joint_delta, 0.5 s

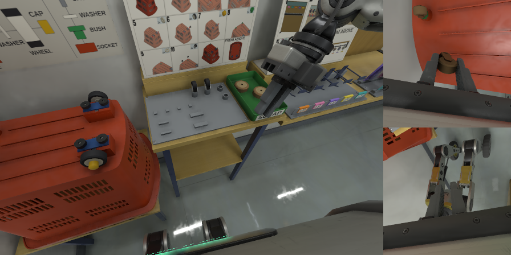R joints 122 70 -122 115 -49 79 39, 325 -223 971, -28 46 -84, -10 -89 -45, 13. L joints 99 75 -97 110 -109 95 -158, 422 428 947, 14 34 -93, -18 -91 -36, 30. Torso joints 370. Base. Head -11 53. Camera 113 -14 1235, 59 -11 -80, -19 -98 0

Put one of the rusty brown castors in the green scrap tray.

R500501500501499500500500 L499499500499499499500490 B475504341
